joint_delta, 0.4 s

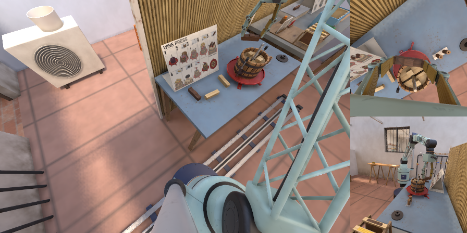R joints -13 49 59 0 71 -12, 991 229 1010, 2 0 -100, 43 -90 0, 109. Torso joints 37. Base. Head 31 64. Camera 33 242 1445, 38 23 -90, 51 -86 0

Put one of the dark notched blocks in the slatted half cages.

R528461560496487754490 B500500500
